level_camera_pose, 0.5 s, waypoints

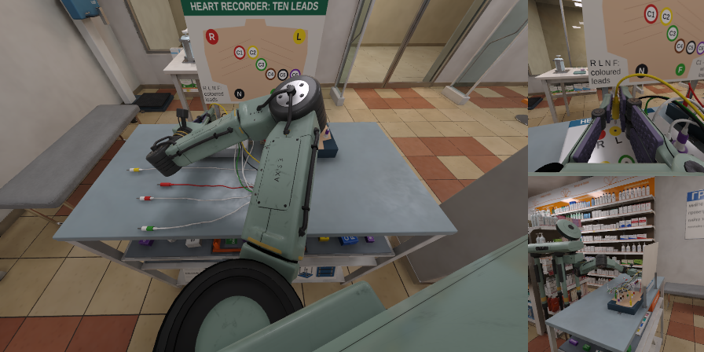R -197 341 572, 26 4 96, 97 -1 -26, 11. Base. Camera 1343, 0 76 64, 100 0 0
R451585393526504596597499474011 B500500500

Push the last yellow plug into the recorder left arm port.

R452591397525504597597498475000
